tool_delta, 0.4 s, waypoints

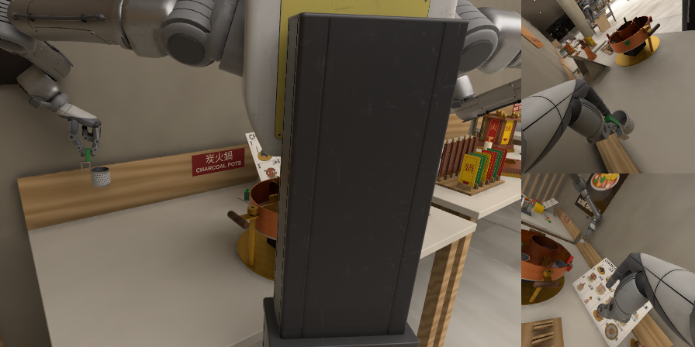R 436 256 1184, -42 90 8, -89 -43 16, 21, tips 14 25 134, 16 78 136, 7 47 80, -11 43 72. L -509 330 1062, 1 100 0, -95 1 -32, 1, tips 16 -37 134, 17 -61 135, 7 -49 67, -11 -46 60. Base. Camera 577, 1 34 94, 100 -3 0

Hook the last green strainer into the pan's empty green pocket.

R500500500500500500499t500501500i501499499m500501500r501500500 L606397458500501539499t504462481i508536479m500500500r500501500 B500500500
